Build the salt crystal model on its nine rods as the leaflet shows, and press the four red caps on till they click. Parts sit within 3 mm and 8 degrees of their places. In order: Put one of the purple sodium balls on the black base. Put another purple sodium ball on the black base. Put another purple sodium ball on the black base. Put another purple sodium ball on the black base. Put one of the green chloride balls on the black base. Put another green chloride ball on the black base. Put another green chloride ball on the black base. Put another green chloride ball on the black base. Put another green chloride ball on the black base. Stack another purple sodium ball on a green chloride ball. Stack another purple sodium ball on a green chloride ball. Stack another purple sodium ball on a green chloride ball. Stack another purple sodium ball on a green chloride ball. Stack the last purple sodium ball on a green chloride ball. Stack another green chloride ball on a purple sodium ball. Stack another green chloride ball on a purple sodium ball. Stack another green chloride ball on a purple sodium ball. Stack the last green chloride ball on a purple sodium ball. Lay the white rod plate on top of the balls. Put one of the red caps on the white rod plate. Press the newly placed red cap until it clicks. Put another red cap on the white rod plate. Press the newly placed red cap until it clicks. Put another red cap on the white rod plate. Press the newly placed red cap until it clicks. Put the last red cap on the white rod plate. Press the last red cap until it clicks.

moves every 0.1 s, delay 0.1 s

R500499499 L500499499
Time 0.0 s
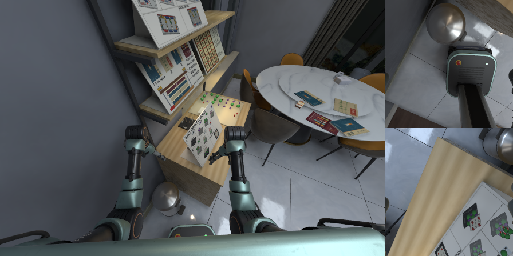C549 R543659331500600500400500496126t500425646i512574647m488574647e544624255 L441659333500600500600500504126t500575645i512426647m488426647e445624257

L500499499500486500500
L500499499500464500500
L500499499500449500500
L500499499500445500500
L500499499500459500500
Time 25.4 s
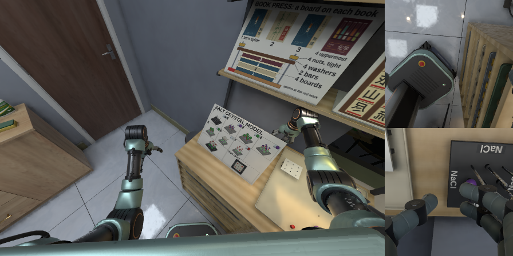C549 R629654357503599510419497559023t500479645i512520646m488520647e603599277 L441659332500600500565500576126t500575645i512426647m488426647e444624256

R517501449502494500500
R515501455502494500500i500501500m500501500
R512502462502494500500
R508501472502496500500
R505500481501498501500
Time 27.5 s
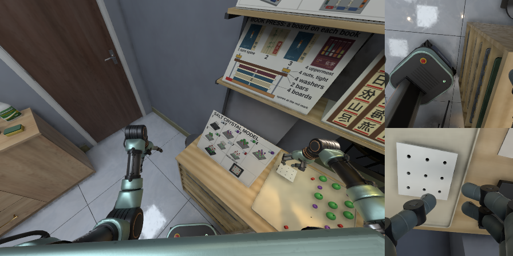C549 R639670330502599515413495548027t500478645i512521647m488521647e622596245 L441658333500600500565500576126t500575645i512426647m488426647e444625257

R499498499e489492505 L499479499e500479501
Re489491505 L499479499e500479501
Re489491505 L499482499e500480500
R499498499e490492505 L499483499e500482500
Re492493505 L500485498e500485500
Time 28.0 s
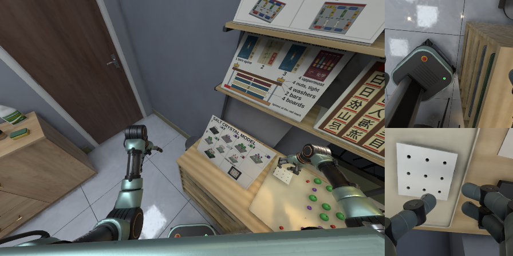C549 R638681330502599515413495548027t500478645i512521647m488521647e616602247 L441659333500600500565500576126t500575645i512426647m488426647e444625257

Re494494504 L500488498e500489501
Re496495503 L499491499e500491501
L499494499e500494501
R499498499
hold
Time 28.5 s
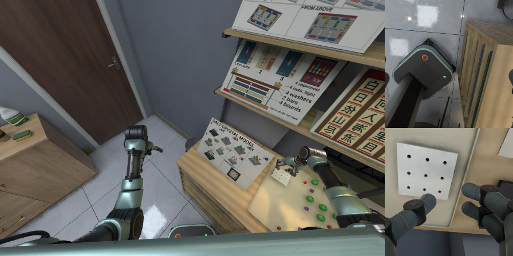C549 R638686330502599515413495548027t500478645i512521647m488521647e613604249 L441659333500600500565500576126t500575645i512426647m488426647e444624257

hold
L499498499
hold
R500498498t500499500i500501500m500501500
R502498493501499500500
R504499485502498499500
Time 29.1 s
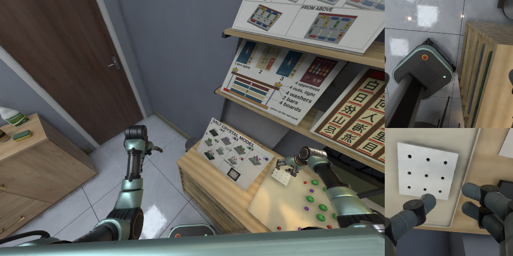C549 R639685330502599515413495548028t500477645i512522647m488522647e613604249 L441659333500600500565500576126t500575645i512426647m488426647e444624257

R508501475502496499500
R511502466502495500500t500499500i500501500m500501500
R514504457502495500500
R517506451503494500500t500498500i500502500m500502500
R518506448503493500500
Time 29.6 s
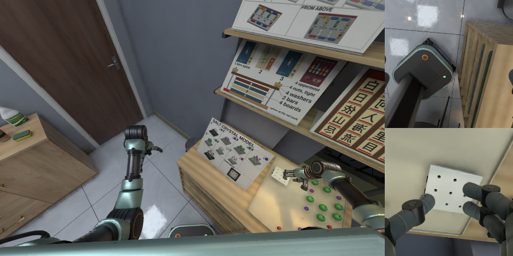C549 R645687313502598519409494541030t500476645i512523647m488523647e622596235 L441659333500600500565500576126t500575645i512426647m488426647e444624257

R518506448503493500500t500498500i500502500m500502500
R517507449503493500500
R517507450503493501500t500498500i500502500m500502500
R517507448503493501500
R518506449503493500500
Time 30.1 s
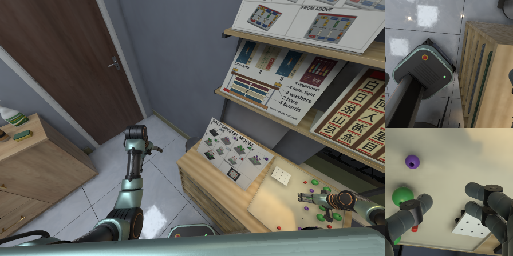C549 R655692285499597525404492528035t500473645i512525647m488525647e631577223 L441659333500600500565500576126t500575645i512426647m488426647e444624257

R518506450502494500500
R517507452502496500500
R514509459
R509511470500499500500
R505513482500499500500
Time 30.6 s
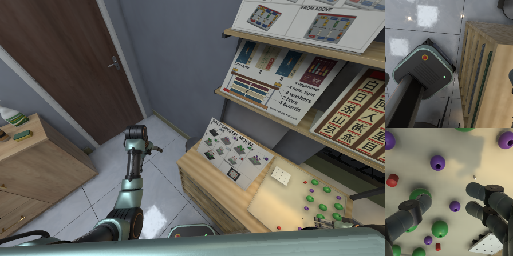C549 R664697261497596528403491520036t500473645i512526647m488526647e631575216 L441659333500600500565500576126t500575645i512426647m488426647e444624257

R502513490
R500508496
hold
hold
hold
hold
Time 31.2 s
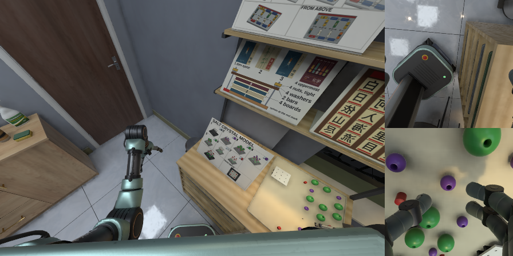C549 R665702257496596527402491520036t500473645i512526647m488526647e627582214 L441659333500600500565500576126t500575645i512426647m488426647e444624257

R500503499
R500508500t500504500i500496500m500496500
R499511500t500503499i500497499m500497499
R499512499t500503500i500497500m500496500
R499511498m500498500
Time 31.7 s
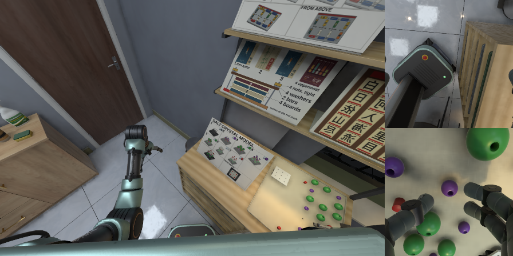C549 R665706258496596528402491520031t500476645i512523646m488523647e624587215 L441659333500600500565500576126t500575645i512426647m488426647e444624257

R499508499t500504499i500497499m500497499
R499504499t500501500i500499500m500499500
Rt500503499i500497499m500496499
R499499499t500501501i500499501m500499501
Rt500502500i500499500m500499500
Rt500501501i500498501m500498501
Rt500504500i500495500m500495500
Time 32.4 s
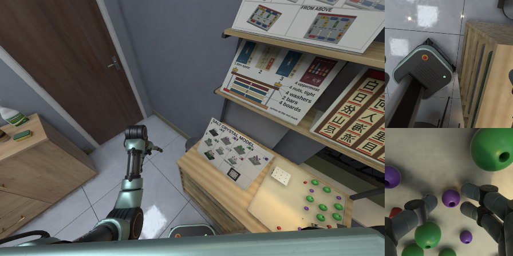C549 R665709257496596527402491520024t500479645i512521646m488520647e621592217 L441659333500600500565500576126t500575645i512426647m488426647e444624257

Rt500504500m500495500
Rt500505500i500495500m500494500
Rt500504500i500495500m500494500
Rt500504500i500495500m500494500
Rt500501500i500499500m500498499
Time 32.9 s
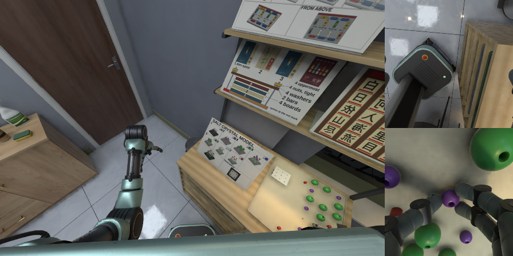C549 R665709257496596527402491520012t500484646i512514647m488513647e621592217 L441659333500600500565500576126t500575645i512426647m488426647e444624257

Rt500504498i500497499m500497498
Rt500505498
Rt500506498i500496498m500495498
hold
hold
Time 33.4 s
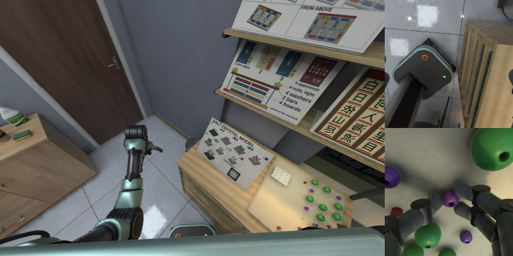C549 R665709257496596527402491520011t500485645i512514647m488513647e621592217 L441659333500600500565500576126t500575645i512426647m488426647e444624257

hold
R499496499
R499494499
R499493499
R499491499
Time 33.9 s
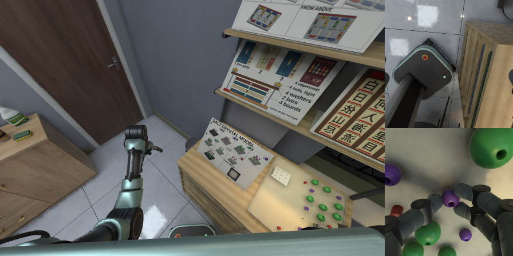C549 R665708257496596527402491520011t500485645i512514646m488513647e622591216 L441659333500600500565500576126t500575645i512426647m488426647e444624257

R500484500
R499477502
R494475510
R488478521
R482483534
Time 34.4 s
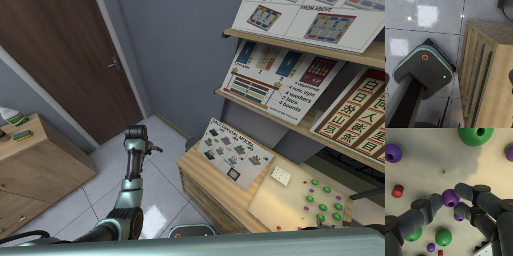C549 R664698261497596527402491520011t500485645i512514646m488513647e628579215 L441659333500600500565500576126t500575645i512426647m488426647e444624257

R478487543
R477490547
R478490548
R478490547
R478491546
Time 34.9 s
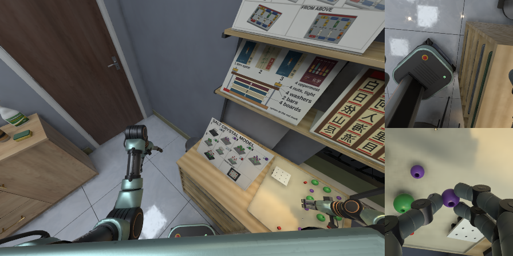C549 R653692285497596527402491519011t500485645i512514646m488512647e631575221 L441659333500600500565500576126t500575645i512426647m488426647e444624257

R478490548
R479490547
R478490548
R478491547
R479491547
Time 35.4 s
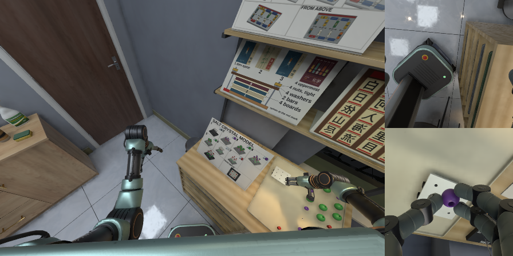C549 R641688312496596527402491520011t500485645i512514646m488512647e626589228 L441659333500600500565500576126t500575645i512426647m488426647e444624257

R478491548
R478492548
R478493547
R477493547
R476494547
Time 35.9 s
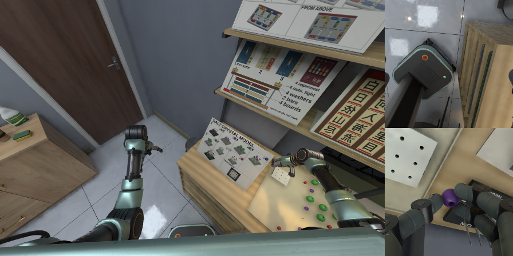C549 R630684338496596527402490520011t500485645i512514646m488512647e613605246 L441659333500600500565500576126t500575645i512426647m488426647e444624257

R476496547
R476497546
R476497543
R478498538
R484499527
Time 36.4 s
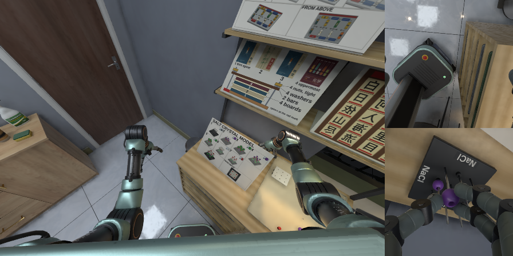C549 R618683363496596527402490519011t500485645i512514646m488512647e597608271 L441659332500600500565500576126t500575645i512426647m488426647e444624256

R489500518m500497499
R495500507
R498498501
hold
hold
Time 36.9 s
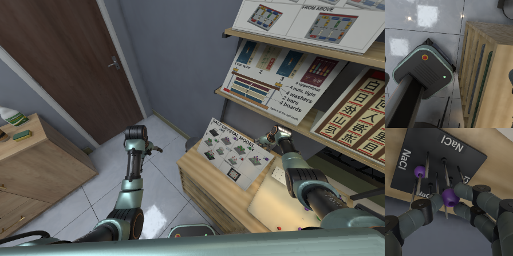C549 R614684370496596527402491519011t500485645i512514646m488512647e591604282 L441659332500600500565500576126t500575645i512426647m488426647e444624256

hold
hold
R500499498
R501499498
hold
hold
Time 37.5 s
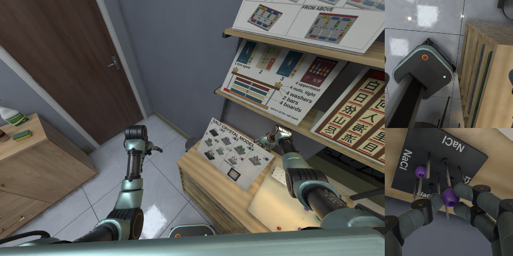C549 R614684370496596527402491519011t500485645i512514646m488512647e591604282 L441659332500600500565500576126t500575645i512426647m488426647e444624256

R499498499
hold
R498500499
R497503499
R498505499
R499506499
R498506499
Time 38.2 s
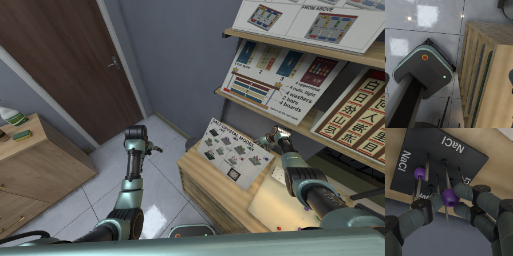C549 R614686370496596527402491519011t500485645i512514646m488512647e590604283 L441659332500600500565500576126t500575645i512426647m488426647e444624256

R498507499
R499506498
hold
Rt500503499i500498500m500498500
Rt500499500i500499500m500499500
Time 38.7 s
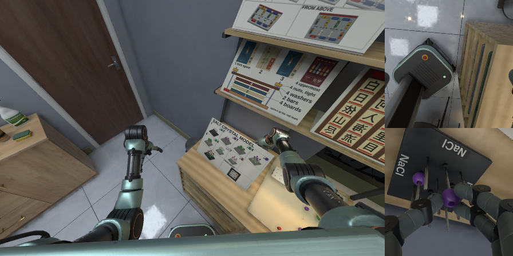C549 R614689371496596527402491519011t500485645i512514646m488512647e589602285 L441659332500600500565500576126t500575645i512426647m488426647e444624256

Rt500498500i500501500m500501500
Rt500497500i500503500m500503500
Rt500497500i500504500m500504500
Rt500497500i500504500m500505500
hold
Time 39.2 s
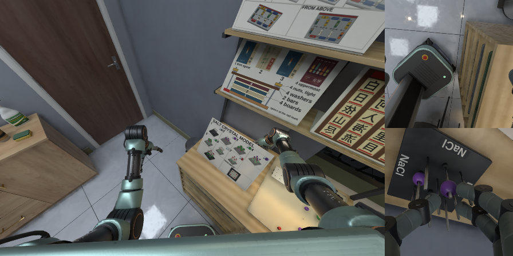C549 R614689371496596527402491519017t500482646i512517647m488515647e589602285 L441659332500600500565500576126t500575645i512426647m488426647e444624256

hold
hold
hold
R499494498
R500487497
R505484490
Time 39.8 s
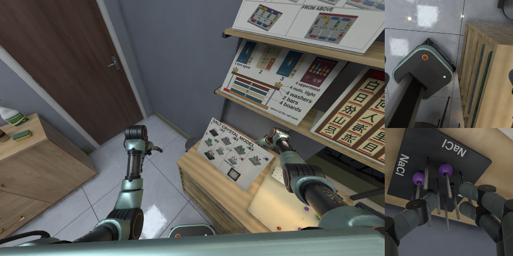C549 R614688370496596527402491519022t500480646i512519647m488519647e590603285 L441659332500600500565500576126t500575645i512426647m488426647e444624256

R513487477
R520492464t500499500m500501500
R524496456500499500500
R525499455499497500500t500499500i500501500
R525500454498496500500
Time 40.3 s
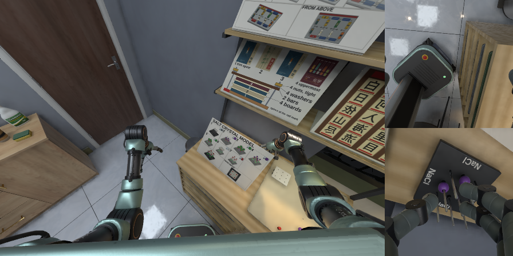C549 R622683357497596527402491519023t500480646i512519647m488519647e600608267 L441659332500600500565500576126t500575645i512426647m488426647e444624256

R523501453498496500500t500499500i500502500m500502500
R521502452498496500500t500499500
R520503450497496500500t500498500
R519504450497495500500
R518505449498495500500t500498500i500502500m500502500
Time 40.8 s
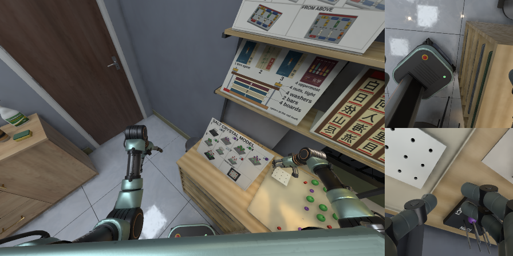C549 R634685331495597523401492512026t500478646i512521647m488521647e615603245 L441659333500600500565500576126t500575645i512426647m488426647e444624257

R516505449498496499500
R514505449498496499500
R513506449497495500500t500499500
R513506448497495500500t500499500i500501500m500501500
R514506448498496499500
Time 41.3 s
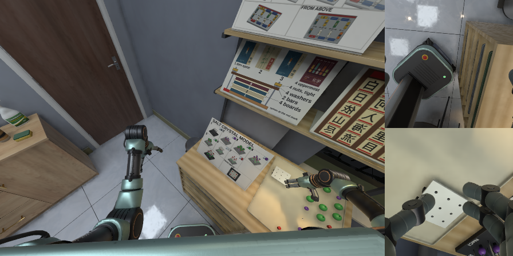C549 R643689304495598518400494504030t500476646i512523647m488523647e626588229 L441659333500600500565500576126t500575645i512426647m488426647e444624257

R514506449498496499500t500498500i500502500m500502500
R514506448497495500500t500499500
R514505450498495500500t500498500
R515506449498496499500
R516506449497496499500i500501500m500501500
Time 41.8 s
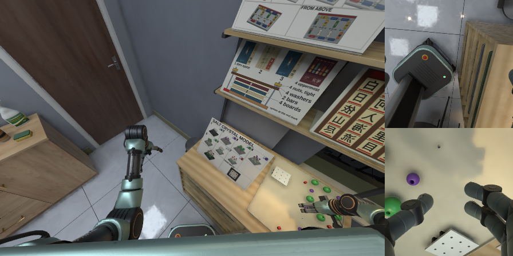C549 R651693276494599514400495496033t500474646i512525647m488525647e633573223 L441659333500600500565500576126t500575645i512426647m488426647e444624257

R516505450497496499500
R517506449498496499500
R517506450499496499500m500501499
R517506453499497499500
R514507461
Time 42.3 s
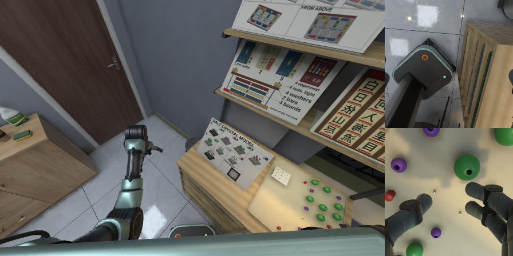C549 R661697249495599510401496489035t500473646i512526647m488526647e632570216 L441659333500600500565500576126t500575645i512426647m488426647e444624257

R510508471
R506510483
R502508491
R500504496
hold
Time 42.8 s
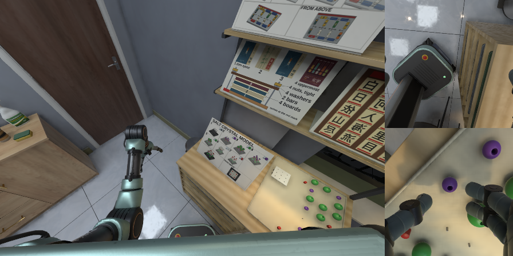C549 R666702236495599509401496487036t500473646i512526647m488526646e627578211 L441659333500600500565500576126t500575645i512426647m488426647e444624257

hold
hold
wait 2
R498498500
hold
hold
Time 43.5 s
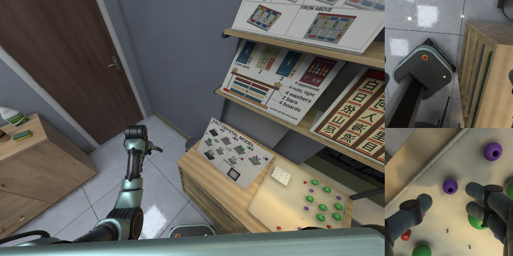C549 R666702235496600509401497487036t500473646i512526647m488526646e627578211 L441659333500600500565500576126t500575645i512426647m488426647e444624257

hold
R499504498
R499509498t500503499i500497499m500496500
R500511499t500504499m500498500
R500511499t500503500i500496500m500498500
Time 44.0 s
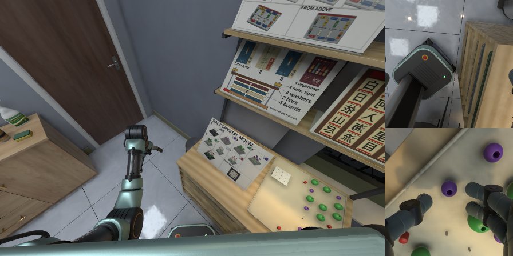C549 R666704235496599509401497487034t500474646i512525647m488526646e626581210 L441659333500600500565500576126t500575645i512426647m488426647e444624257

R499511499t500501500i500499500
R498509499t500503499i500497499m500497499
Rt500501500i500499500m500499500
Rt500503500i500497500m500498500
R500499499t500503500m500498500
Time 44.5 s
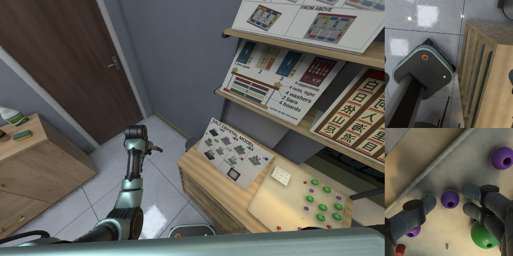C549 R665709235495599509401496487027t500478645i512521646m488522646e622589212 L441659333500600500565500576126t500575645i512426647m488426647e444624257

Rt500500501i500499500m500500501
Rt500503499i500498499m500497499
Rt500504500i500496500m500496500
Rm500495500
Rt500503501i500497501
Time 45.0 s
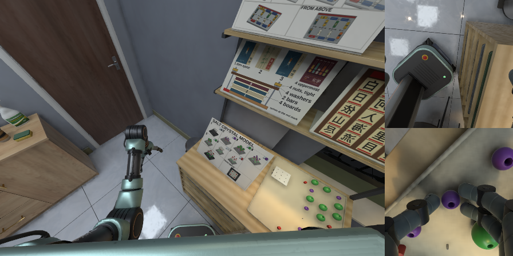C549 R666710235495600509401497487019t500482645i512517646m488519646e622589212 L441659333500600500565500576126t500575645i512426647m488426647e444624257

Rt500503500i500496500m500496500
Rt500504500i500495500m500496500
Rt500499500i500499500m500496500
Rt500501500i500499500m500499500
Rt500505498i500497498m500498499
Rt500505498i500497499m500499499
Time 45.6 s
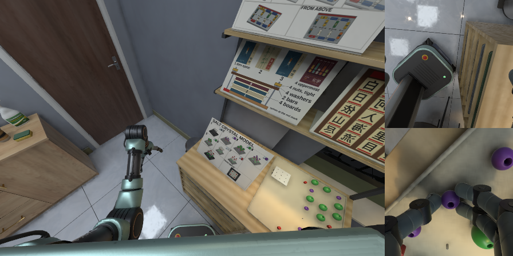C549 R666709235495600509401497487014t500484646i512515647m488515647e622589212 L441659333500600500565500576126t500575645i512426647m488426647e444624257

hold
Rm500498499
Rt500503499
R499497500
R499495500
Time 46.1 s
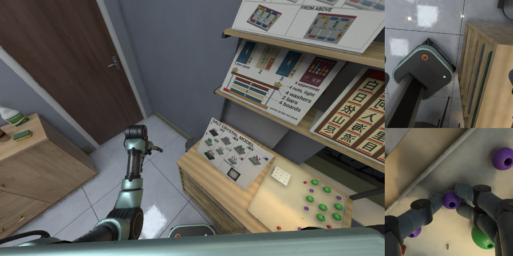C549 R666709235495600509401497487013t500485645i512515647m488515646e622589212 L441659333500600500565500576126t500575645i512426647m488426647e444624257

R499493499
R499492499
R499487500
R499478500
R497475508
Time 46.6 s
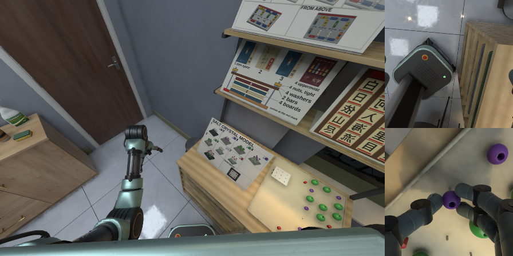C549 R666704235496600509401497487013t500485645i512514647m488515646e625583211 L441659333500600500565500576126t500575645i512426647m488426647e444624257

R493479522
R490485536500501500500
R488489547500502500500
R487492553500503500500
R486493554500503500500
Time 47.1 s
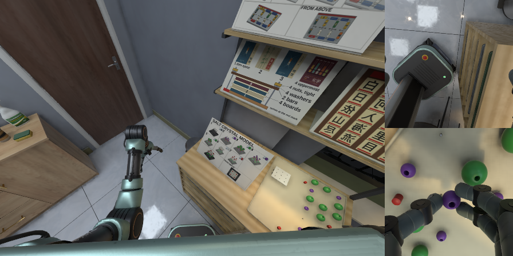C549 R662696253496600509401497489013t500485645i512514647m488515646e632571217 L441659333500600500565500576126t500575645i512426647m488426647e444624257

R485493553500504500500
R483493551500505500500
R482493550500504500500
R480492552501504500500
R480491550501504500500
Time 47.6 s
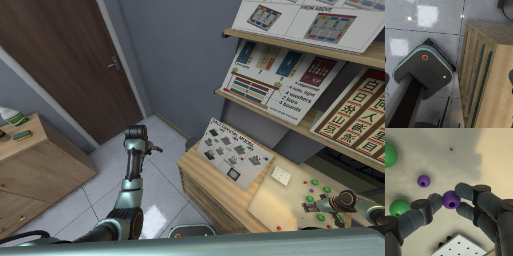C549 R653693282496600508400497497013t500485645i512514647m488515646e631579224 L441659333500600500565500576126t500575645i512426647m488426647e444624257

R478491550500504500500
R477491549500504500500
R476491549501505499500
R476491548501505499500
R476491547500504500500
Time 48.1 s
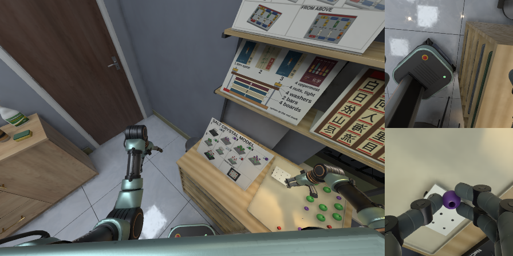C549 R641689310498600509400497505013t500485645i512514647m488515646e623595234 L441659333500600500565500576126t500575645i512426647m488426647e444624257

R478491545500503500500
R481493539500503500500
R484494532500503500500
R489496521
R493497512501501499500
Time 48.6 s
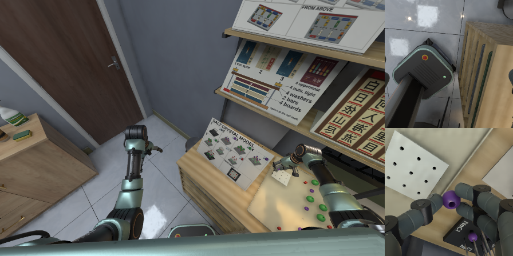C549 R632685331497600509401497511013t500485645i512514647m488515646e611606251 L441659332500600500565500576126t500575645i512426647m488426647e444624256

hold
R499498500
hold
hold
R499498499 L499500500
L499502499
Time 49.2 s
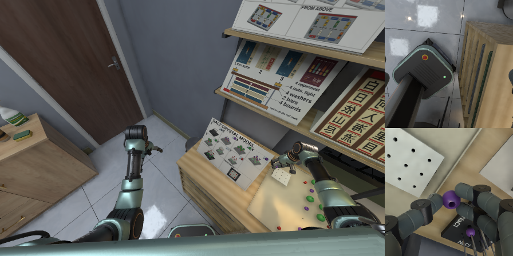C549 R631685334498600509401497512013t500485645i512514647m488515646e609607254 L441659333500600500565500576126t500575645i512426647m488426647e444624257

Re502504500 L499504499e500505501
Re504506499 L499507499e500509501
Re505508499 L499509499e500511502
R499497499e505508499 L499511499e500512501
Ri500496499e506509498 L499513499e500514501
